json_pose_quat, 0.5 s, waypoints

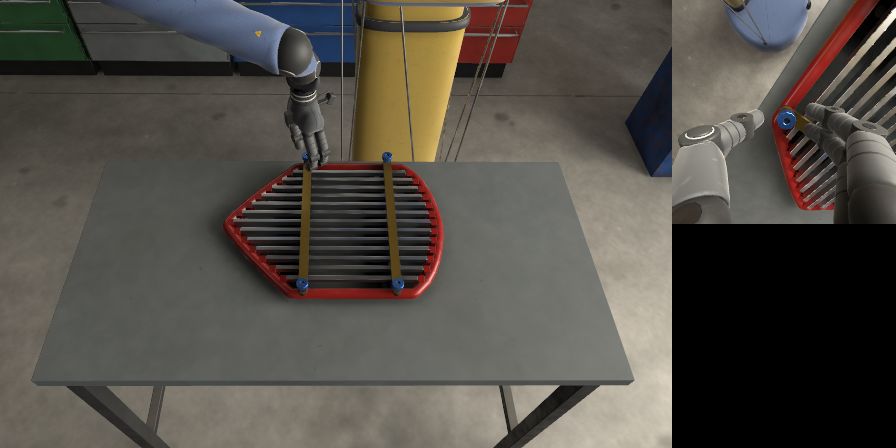R 345 -302 919, 0 0 -100, 85 53 0, 54, tips 0 -38 176, 15 37 177, -15 38 178. Base. Camera 1266 -232 1881, -59 1 -81, -1 100 1
{"arm": {"position": [0.345, -0.302, 0.919], "rotation": [0.002, 0.484, 0.875, 0.001], "gripper": 0.054, "thumb": [0.000, -0.038, 0.176], "index": [0.015, 0.037, 0.177], "middle": [-0.015, 0.038, 0.178]}, "base": [0.000, 0.000, 0.000]}

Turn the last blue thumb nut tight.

{"arm": {"gripper": 0.149, "thumb": [0.000, -0.091, 0.176], "index": [0.015, 0.083, 0.179], "middle": [-0.015, 0.086, 0.179]}}
